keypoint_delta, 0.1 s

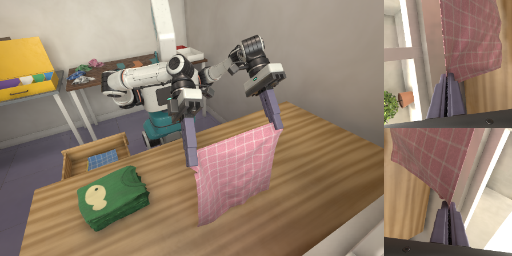R -20 334 322, 8 63 -77, 38 -73 -56, 2. L 229 330 447, 19 69 -70, -34 72 61, 2. Base. Camera 1450, -3 59 81, 100 6 0

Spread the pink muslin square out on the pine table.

R500500500501497497498503502 L500500500502497497499503503 B500500500
